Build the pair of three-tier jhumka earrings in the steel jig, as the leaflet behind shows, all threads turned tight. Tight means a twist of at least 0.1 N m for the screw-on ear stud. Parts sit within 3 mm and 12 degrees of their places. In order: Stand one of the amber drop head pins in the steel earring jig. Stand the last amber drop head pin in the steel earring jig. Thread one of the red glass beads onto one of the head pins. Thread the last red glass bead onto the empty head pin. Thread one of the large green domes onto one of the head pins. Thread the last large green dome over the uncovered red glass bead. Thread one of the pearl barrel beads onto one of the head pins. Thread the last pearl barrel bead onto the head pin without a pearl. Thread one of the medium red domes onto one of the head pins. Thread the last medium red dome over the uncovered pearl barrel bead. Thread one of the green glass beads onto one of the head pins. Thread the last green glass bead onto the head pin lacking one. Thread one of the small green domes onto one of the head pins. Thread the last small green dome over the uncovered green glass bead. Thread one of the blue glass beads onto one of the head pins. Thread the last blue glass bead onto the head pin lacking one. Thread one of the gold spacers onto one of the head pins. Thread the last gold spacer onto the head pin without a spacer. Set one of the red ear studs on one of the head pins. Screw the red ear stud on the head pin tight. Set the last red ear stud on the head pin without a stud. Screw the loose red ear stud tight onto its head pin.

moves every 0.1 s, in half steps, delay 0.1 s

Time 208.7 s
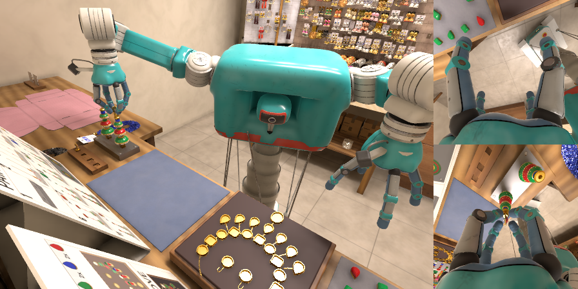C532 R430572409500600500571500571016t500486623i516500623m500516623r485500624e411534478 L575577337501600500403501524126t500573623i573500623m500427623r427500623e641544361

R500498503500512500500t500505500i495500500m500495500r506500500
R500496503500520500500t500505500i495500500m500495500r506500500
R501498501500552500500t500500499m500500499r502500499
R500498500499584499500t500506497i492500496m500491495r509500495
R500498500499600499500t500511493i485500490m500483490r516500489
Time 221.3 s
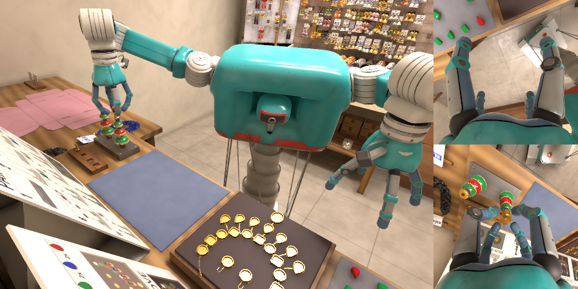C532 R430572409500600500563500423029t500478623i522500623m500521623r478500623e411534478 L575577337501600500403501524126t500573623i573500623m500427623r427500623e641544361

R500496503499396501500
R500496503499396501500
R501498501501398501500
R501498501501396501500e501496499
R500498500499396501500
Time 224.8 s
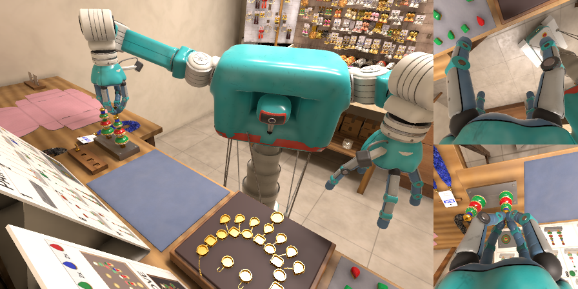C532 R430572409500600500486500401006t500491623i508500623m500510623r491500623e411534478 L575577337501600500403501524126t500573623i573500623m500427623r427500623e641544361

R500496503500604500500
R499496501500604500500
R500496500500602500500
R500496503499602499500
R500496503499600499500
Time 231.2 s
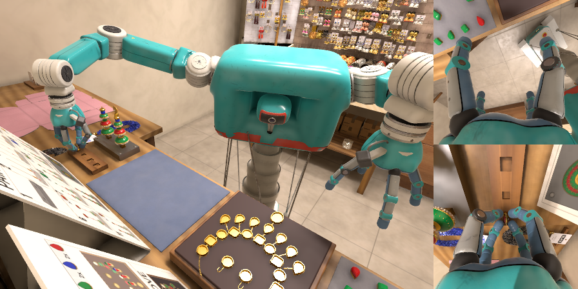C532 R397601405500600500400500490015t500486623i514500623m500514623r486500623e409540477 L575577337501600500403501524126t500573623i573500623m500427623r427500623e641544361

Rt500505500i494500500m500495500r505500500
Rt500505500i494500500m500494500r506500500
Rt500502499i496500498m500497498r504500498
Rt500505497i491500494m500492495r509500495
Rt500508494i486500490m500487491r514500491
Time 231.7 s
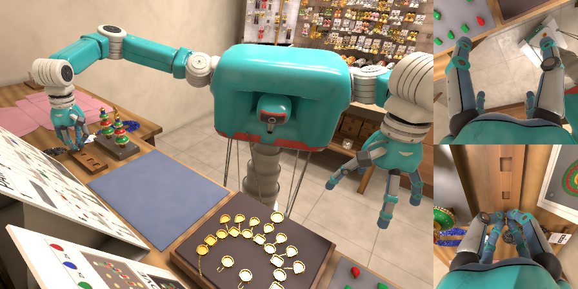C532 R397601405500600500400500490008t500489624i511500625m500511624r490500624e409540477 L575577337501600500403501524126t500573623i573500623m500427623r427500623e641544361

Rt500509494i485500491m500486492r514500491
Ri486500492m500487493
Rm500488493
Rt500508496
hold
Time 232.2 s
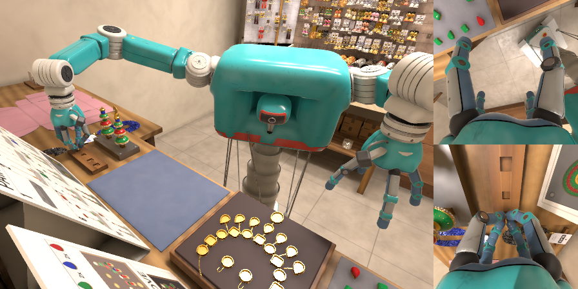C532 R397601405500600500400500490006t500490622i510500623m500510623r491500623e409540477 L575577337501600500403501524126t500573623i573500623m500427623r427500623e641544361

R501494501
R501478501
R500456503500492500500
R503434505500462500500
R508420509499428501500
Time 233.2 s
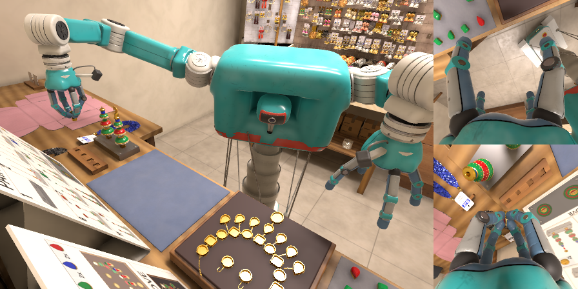C532 R400574408500600500450500414006t500490623i510500623m500510623r491500623e411535479 L575577337501600500403501524126t500573623i573500623m500427623r427500623e641544361

R518458519500394503500
R520472520500394503500
R523480523500394500500
R524486524500396500500
R523490523500398500500
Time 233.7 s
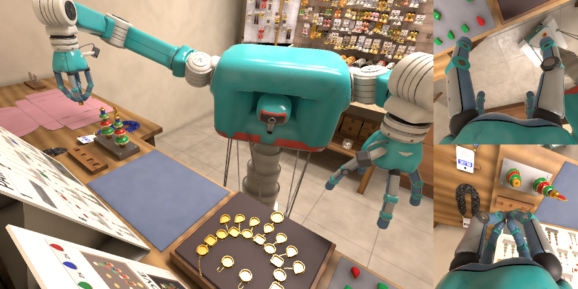C532 R406565414500600500544499410006t500490623i510500623m500510623r491500623e413532483 L575577337501600500403501524126t500573623i573500623m500427623r427500623e641544361

R523492523501396501500
R524494524500396503500e510490525
R524494524499396501500e510492525
R521496524500400500500
R518504522500414500500
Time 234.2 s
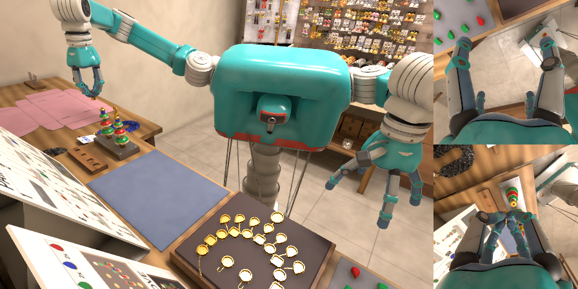C532 R412564420500600499599500486006t500490623i510500623m500510623r491500623e416528490 L575577337501600500403501524126t500573623i573500623m500427623r427500623e641544361

R516508515500432500500
R510508509500460500500
hold
R500502503
hold
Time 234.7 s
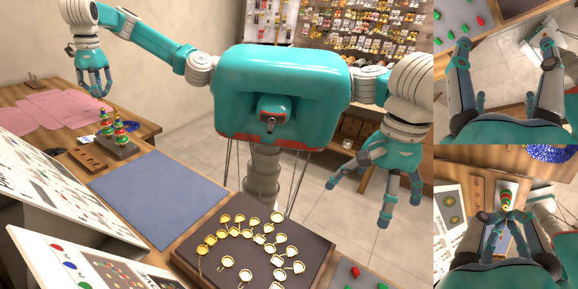C532 R415566422500600500596500527006t500490623i510500623m500510623r491500623e417527494 L575577337501600500403501524126t500573623i573500623m500427623r427500623e641544361

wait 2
R500500500
R500504500
R500506500
R499506501
R499508501
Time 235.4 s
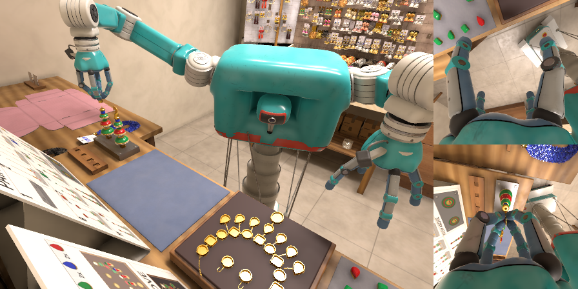C532 R414568422500600500596500527006t500490623i510500623m500510623r491500623e418527494 L575577337501600500403501524126t500573623i573500623m500427623r427500623e641544361

R501508501
R501506501i487499493m500489494r513499492
R499506501
R499508501
R501508501
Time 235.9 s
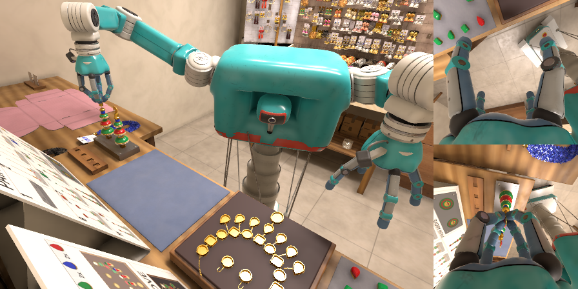C532 R414570422500600500596500527006t500490623i510500623m500510623r491500623e418527494 L575577337501600500403501524126t500573623i573500623m500427623r427500623e641544361

R501506501
R501506501
R501506501
R499496501i487499493r513499493
R499496501
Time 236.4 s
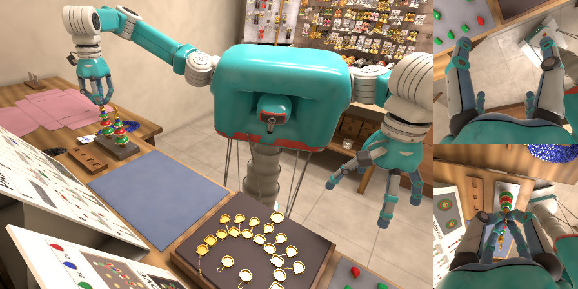C532 R415572422500600499596500527006t500490622i510500623m500509622r491500623e418527495 L575577337501600500403501524126t500573623i573500623m500427623r427500623e641544361

hold
hold
hold
Rt500509495i487499493r513499493
R501498501500514500500i487499493r513499493
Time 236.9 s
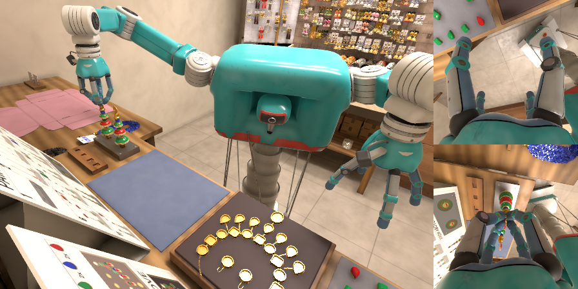C532 R414572422500600500596500527006t500490623i510500623m500510622r491500623e418527494 L575577337501600500403501524126t500573623i573500623m500427623r427500623e641544361

R501498501500554500500i487499493r513499493
R500498500500592500500i487499493r513499493
R499498501500608500500i487499493r513499493
R500498503500610500500i487499493r513499492
R501498501500610500500i487499493r513499492
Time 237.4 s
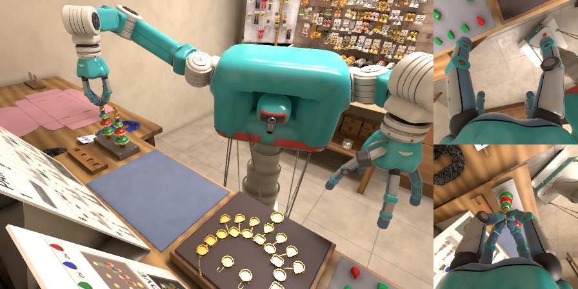C532 R414572422500600500592500460006t500490622i510500623m500510623r491500623e418526494 L575577337501600500403501524126t500573623i573500623m500427623r427500623e641544361

R500498500499610499500i487499493r513499493
R499498501499610499500i487499493r513499493
R500498503500612497500i487499493r513499493
R501498501499612499500i487499493r513499493
R500498500500612500500i487499493r513499493e499502499
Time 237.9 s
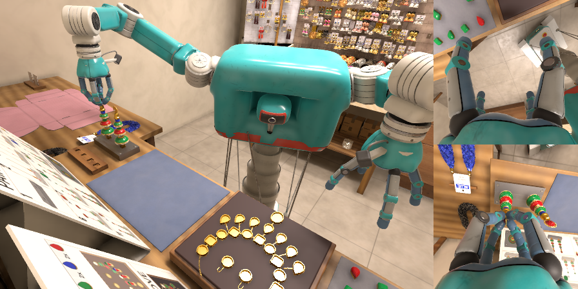C532 R414572422500600500512500401006t500490622i510500623m500510623r491500623e419524495 L575577337501600500403501524126t500573623i573500623m500427623r427500623e641544361

R501498501501610499500i487499493r513499493
R500498500499610499500i487499493r513499493
R499498501499610499500i487499493r513499493
R500498503499610499500i487499493r513499493
R500498503500612500500i487498493r513499493
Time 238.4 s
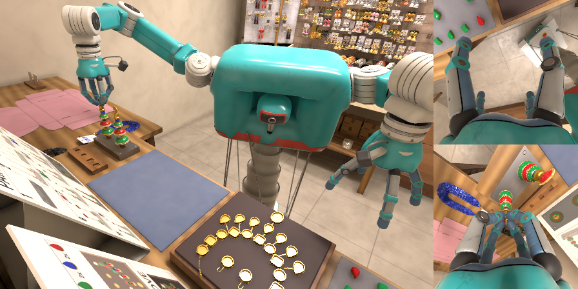C532 R414572422500600500421500438006t500490622i510500623m500510623r491500623e420524495 L575577337501600500403501524126t500573623i573500623m500427623r427500623e641544361

R501498501500612500500i487498493r513498493
R500496500499610499500i487498493r513498493
R500496500499610499500i487498493r513498492e500498500
R500498503499612499500i487498493r513498492
R501498501499610499500i487498493r513498492
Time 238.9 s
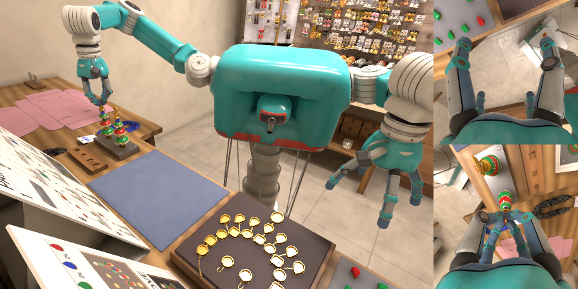C532 R414572422500600500407500536006t500490622i510500623m500510623r491500623e421522495 L575577337501600500403501524126t500573623i573500623m500427623r427500623e641544361

R501496501501610499500i487498493r513498493
R500498500500598500500i487498493r513498493
R499498501500558500500i487498493r513498493
Ri487498493r513498493
Ri487498493r513498493
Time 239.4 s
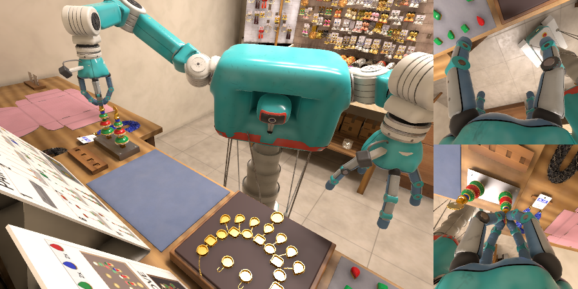C532 R414572422500600500459500591006t500490622i510500623m500510623r491500623e422519494 L575577337501600500403501524126t500573623i573500623m500427623r427500623e641544361

Ri487498493r513498493
Rt500506497i491499496m500492497r509499496
R501498501500504500500t500501499i498500499m500498499r502500499
R501498501500506500500t500499500i501500500m500501500r499500500
R500498503500500500500t500498500i502500500m500502500r498500500
R500498503500494500500t500497500i503500500m500503500r497500500
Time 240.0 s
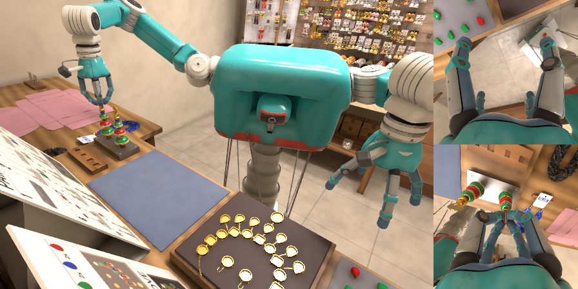C532 R414572422500600500461500592008t500489623i511500624m500511623r490500623e422519494 L575577337501600500403501524126t500573623i573500623m500427623r427500623e641544361

R501498501500490500500t500495500i506500500m500505500r494500500
R501498501500476500500t500490500i510500500m500510500r490500500
R500496503499440501500t500492500
R500496503499410501500m500506500
R500498500500400500500
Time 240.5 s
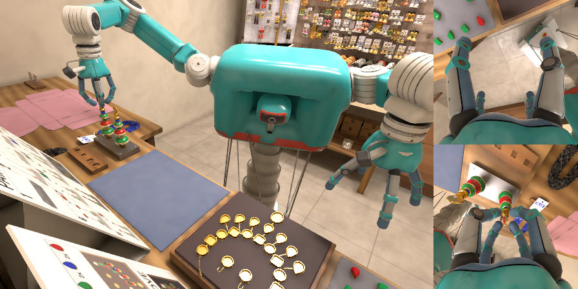C532 R414572422500600500440500580026t500480623i519500623m500519623r481500623e422520495 L575577337501600500403501524126t500573623i573500623m500427623r427500623e641544361

R500498500501398501500
R500498500500396500500
R500498503500396500500
R500498503500396500500
R501498501501396501500
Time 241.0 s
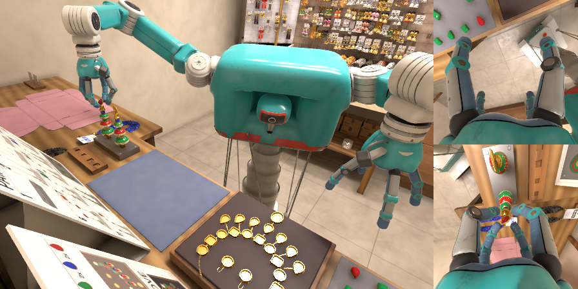C532 R414572422500600500400500496030t500478623i522500623m500521623r478500623e420522495 L575577337501600500403501524126t500573623i573500623m500427623r427500623e641544361

R501498501500396503500
R500496503499396501500
R500496503500398500500
R500498500501398501500
R500500500501396501500
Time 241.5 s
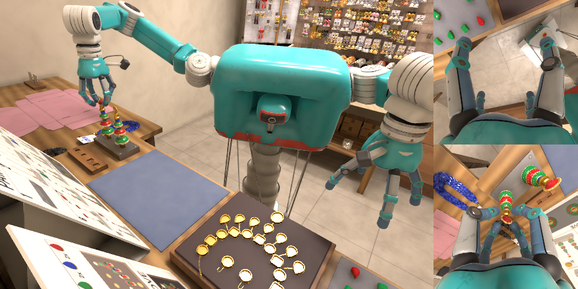C532 R414572422500600500447499416030t500478623i522500623m500521623r478500623e420523495 L575577337501600500403501524126t500573623i573500623m500427623r427500623e641544361

R501498501500396500500
R500496503500396500500
R500496503500396500500
R500498500499396501500
R501498501500396503500
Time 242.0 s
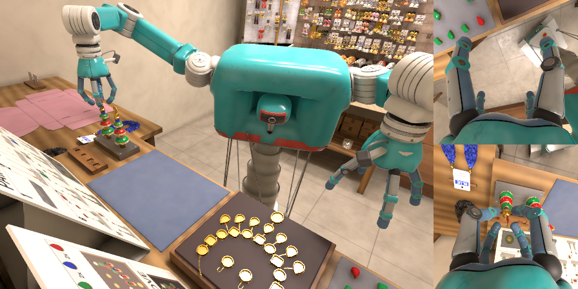C532 R414572422500600500540500408030t500478623i522500623m500521623r478500623e419525495 L575577337501600500403501524126t500573623i573500623m500427623r427500623e641544361

R501498501500396503500
R501498501501398501500e494510497
R499498501500396500500
R499496501500396500500
R500496503500398500500
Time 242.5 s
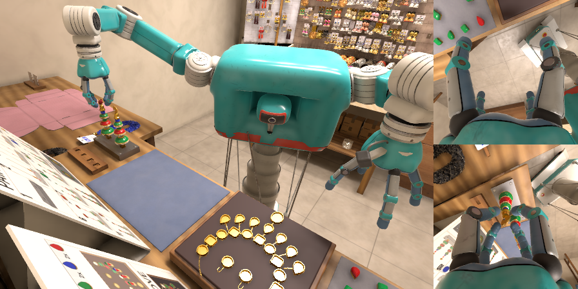C532 R414572422500600500598500481030t500478623i522500623m500521623r478500623e418526495 L575577337501600500403501524126t500573623i573500623m500427623r427500623e641544361

R501498501500410503500
R501498501499446501500
R501498501500482500500
hold
hold
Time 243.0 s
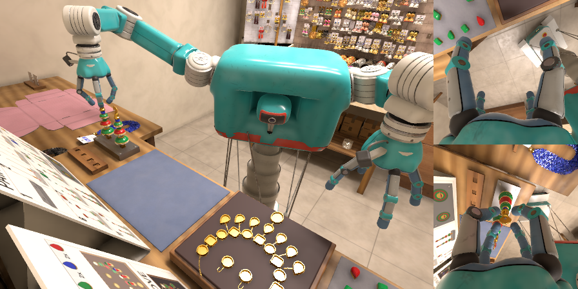C532 R415572422500600500591500542030t500478623i522500623m500521623r478500623e418526495 L575577337501600500403501524126t500573623i573500623m500427623r427500623e641544361

R500498500500496500500t500504500i494500500m500495500r506500500
R501498501500492500500
Rt500504500
R500496503t500504500i494500499m500495500r506500499
R499496501500504500500t500504500i494500499m500495500r506500499
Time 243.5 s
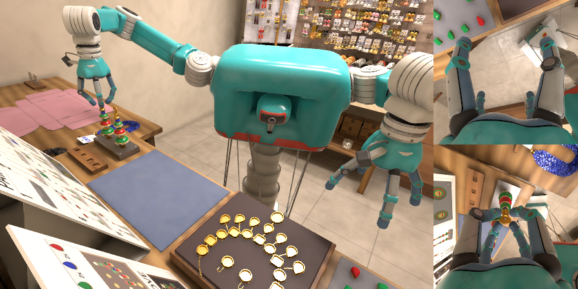C532 R415572422500600500589500545022t500482623i517500624m500517623r483500624e418527494 L575577337501600500403501524126t500573623i573500623m500427623r427500623e641544361

R500498500500508500500t500504500i494500500m500495500r506500500
R501498501500512500500t500504500i495500500m500495500r505500500
R501498501500520500500t500504500i495500500m500495500r505500500
R500498503500550500500t500504501i500500499m500495500r501500500
R499498501499584499500t500504500i500500499m500494499r500500499
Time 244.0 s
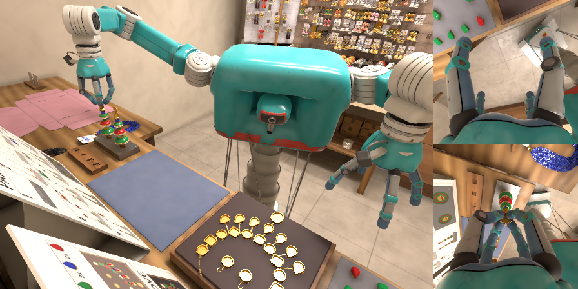C532 R415572422500600500593500536010t500488623i511500624m500511624r489500624e418526494 L575577337501600500403501524126t500573623i573500623m500427623r427500623e641544361

R499498501499602499500t500502500i497500499m500498499r503500499
R501498501500604500500t500505497i489500495m500491495r511500495
R501498501500604500500t500509494i481500490m500484490r518500490
R500498503500604500500t500513491i478500486m500479486r522500486e500502500
R500496503499604499500i479500487m500480487
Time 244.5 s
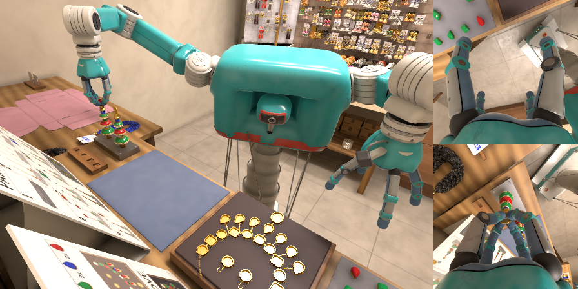C532 R415572422500600500587500450005t500490623i510500623m500509623r490500624e419525495 L575577337501600500403501524126t500573623i573500623m500427623r427500623e641544361

R500496500499604499500t500512493
R500496500499604499500
R501496501500602500500
R500496503500604500500
R500496503499604499500
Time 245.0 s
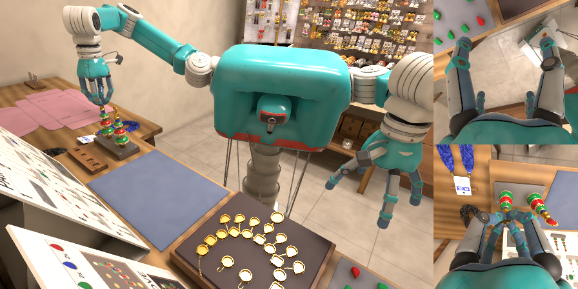C532 R414572422499600500509500400004t500491622i510500623m500509623r491500623e419525495 L575577337501600500403501524126t500573623i573500623m500427623r427500623e641544361

R500496500499604499500
R500496500499604499500e499500499
R501498501499604499500
R501498501499604499500
R500498503501604499500
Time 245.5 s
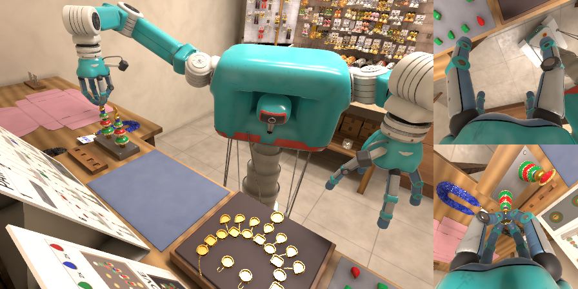C532 R414572422500600499422499437004t500491622i510500623m500509623r491500623e420524495 L575577337501600500403501524126t500573623i573500623m500427623r427500623e641544361

R499498501501604499500
R500498503500604500500
R501496501500604500500
R501496501499604499500
R500496500499604499500
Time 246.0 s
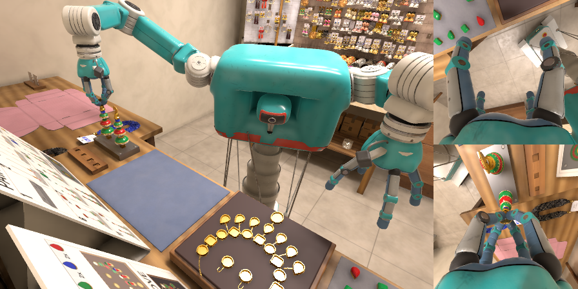C532 R414572422500600500404500528004t500491622i510500623m500509623r491500623e421522494 L575577337501600500403501524126t500573623i573500623m500427623r427500623e641544361

R500496503500604500500e504494501
R501496501500596500500
R501498501500560500500
hold
R500496503500504500500
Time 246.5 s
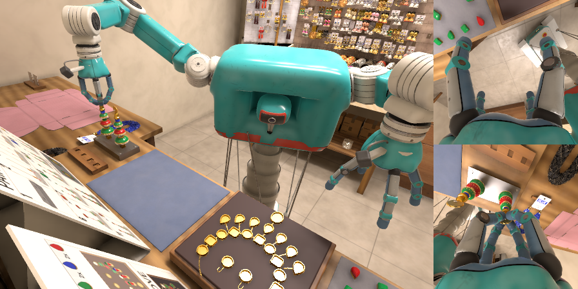C532 R415572422500600500457500590004t500491622i510500623m500509623r491500623e422520495 L575577337501600500403501524126t500573623i573500623m500427623r427500623e641544361

hold
Rt500509495i485500492m500485491r516500491
R500498500500504500500t500503498i495500497m500495497r506500497
R500498500500506500500t500499500i501500500m500501500r499500500
R501498501500500500500t500498500i502500500m500502500r498500500
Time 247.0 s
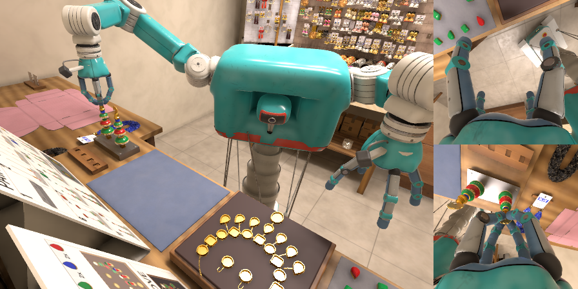C532 R414572422500600500460500592005t500490622i510500623m500509623r490500623e422519495 L575577337501600500403501524126t500573623i573500623m500427623r427500623e641544361

R500498503500494500500t500497500i503500500m500503500r497500500
R500498503500490500500t500496500i504500500m500504500r496500500
R501498501500482500500t500490500i510500499m500512499r489500499
R501498501500448500500i509500500m500510500r491500500
R499498501499414501500i506500500r493500500
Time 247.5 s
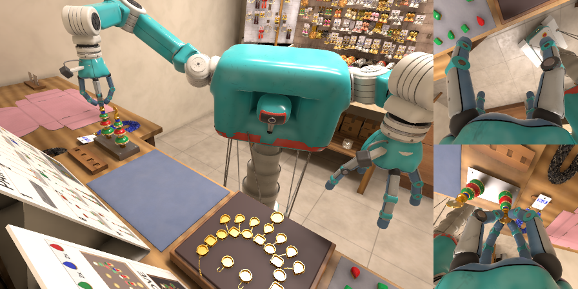C532 R415572422500600500453500588016t500485623i515500623m500514623r485500623e422520495 L575577337501600500403501524126t500573623i573500623m500427623r427500623e641544361

R499496501499400501500
R501498501500398500500m500501500
R501498501501396501500
R501498501501396501500
R501498501500396500500
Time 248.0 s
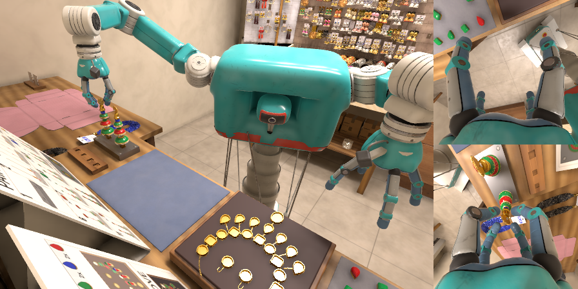C532 R414572422500600500402500520030t500478623i521500623m500522623r478500623e421522495 L575577337501600500403501524126t500573623i573500623m500427623r427500623e641544361

R499498501500398500500
R499496501500398500500
R501496501499396501500
R501498501500396503500
R500498503501396501500
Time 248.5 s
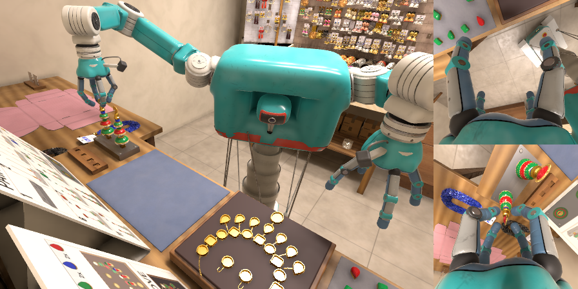C532 R414572422500600500428500430030t500478623i521500623m500522623r478500623e420523495 L575577337501600500403501524126t500573623i573500623m500427623r427500623e641544361

R499498501501396501500
R500498500500396500500
R501498501500396500500
R501498501500398500500
R501498501501396501500
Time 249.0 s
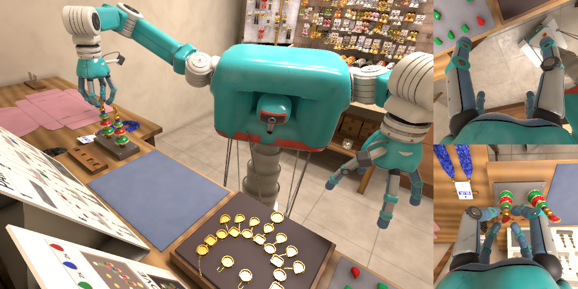C532 R414572422500600500517500402030t500478623i521500623m500522623r478500623e419524495 L575577337501600500403501524126t500573623i573500623m500427623r427500623e641544361

R500496503500396503500
R500496503499396501500
R500498503500398500500
R500498500500396500500
R500498500499396501500
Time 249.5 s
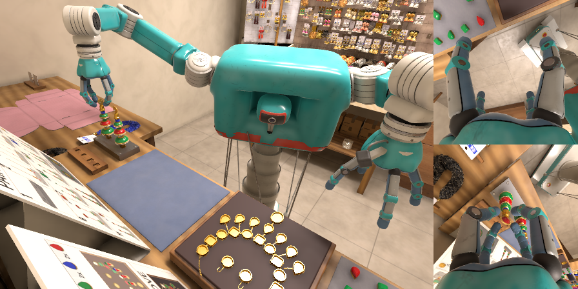C532 R415572422500600500591500458030t500478623i521500623m500522623r478500623e419525495 L575577337501600500403501524126t500573623i573500623m500427623r427500623e641544361

R500498503500396503500
R500496503501404501500e494510497
R500496500500440500500
R500498500500478500500
hold
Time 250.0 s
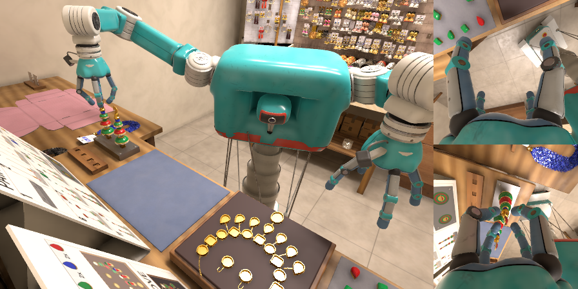C532 R414572422500600500592500540030t500478623i521500623m500522623r478500623e418527494 L575577337501600500403501524126t500573623i573500623m500427623r427500623e641544361

hold
R501498501500498500500t500503501i496500500m500496500r505500500
R501498501500494500500t500504501i495500500m500495500
R501498501500494500500t500504500i495500500r506500500
Rt500506500i495500500m500495500r506500500
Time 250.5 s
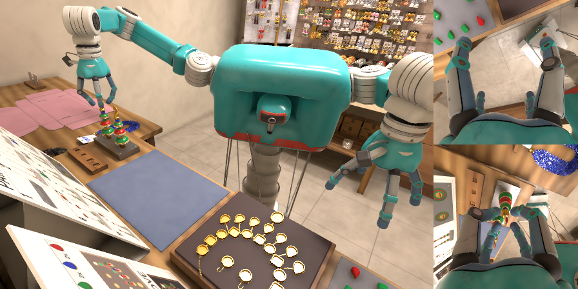C532 R414572422500600500590500544026t500480623i519500623m500519623r481500624e418527494 L575577337501600500403501524126t500573623i573500623m500427623r427500623e641544361

R499496501500504500500t500506500i495500500m500495500r506500500
R499496501500508500500t500505500i495500500m500495500r506500500
R501498501500512500500t500506500i495500500m500495500r506500500
R501498501500520500500t500506500i494500500m500495500r506500500
R501498501499550499500t500506500i494500500m500494500r507500500
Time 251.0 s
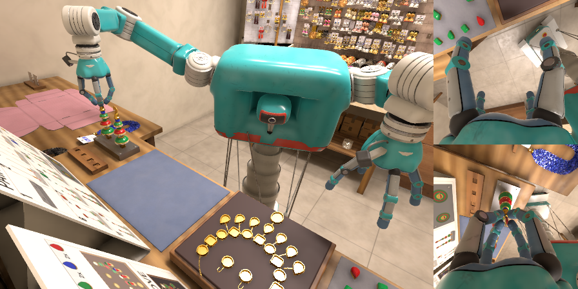C532 R414572422500600500592500540012t500488623i512500623m500513623r489500624e418527494 L575577337501600500403501524126t500573623i573500623m500427623r427500623e641544361

R500498503499584499500t500502499i498500499m500497499r503500498
R500498503500600500500t500507495i491500494m500490494r510500493
R500498500500604500500t500512492i484500489m500482489r517500488
R500498500500606500500t500515491i480500487m500479486r521500486
R500496503499604499500m500480487
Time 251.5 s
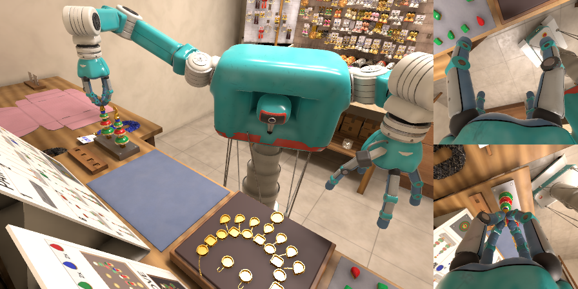C532 R414572422500600500595500468007t500491623i510500623m500511623r491500623e418526494 L575577337501600500403501524126t500573623i573500623m500427623r427500623e641544361

R500496503499604499500t500513492
R500496500500604500500
R500496500500604500500e497502497
R501496501499602499500
R500496503499602499500
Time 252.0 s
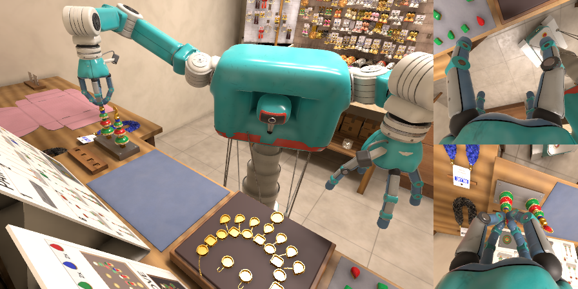C532 R414572422499600500527500404006t500491623i509500623m500510623r492500623e419525495 L575577337501600500403501524126t500573623i573500623m500427623r427500623e641544361

R500496503499604499500
R500496500499604499500
R501496501501604499500
R501496501501604499500
R501498501499604499500
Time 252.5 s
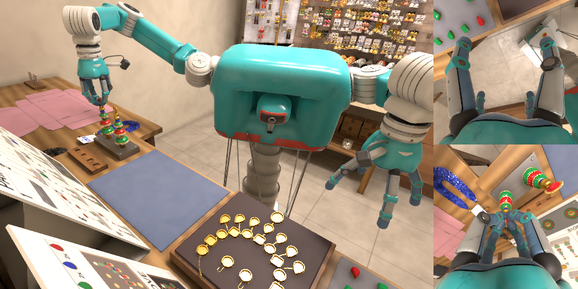C532 R414572422500600500436500423006t500491623i509500623m500510623r492500623e419524495 L575577337501600500403501524126t500573623i573500623m500427623r427500623e641544361

R500498503497604500500
R500498503500604500500e501500501
R500496500500604500500
R500496500499604499500
R501496501499604499500
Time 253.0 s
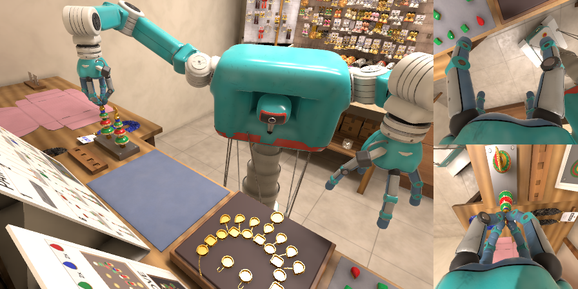C532 R414572422500600500400500510006t500491623i509500623m500510623r492500623e420523495 L575577337501600500403501524126t500573623i573500623m500427623r427500623e641544361

R500496503500604500500
R499498501500604500500
R500498500499596499500
R501498501499560499500
R500496503500522500500
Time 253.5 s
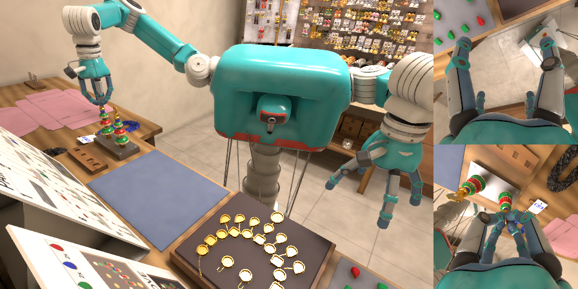C532 R414572422500600500450500587006t500491623i509500623m500510623r492500623e422520495 L575577337501600500403501524126t500573623i573500623m500427623r427500623e641544361

hold
hold
R501498501500504500500t500510494i486500492m500485491r515500491
R501498501500506500500t500503498i495500497m500495497r505500497
R501498501500500500500t500499500i501500500m500501500r499500500
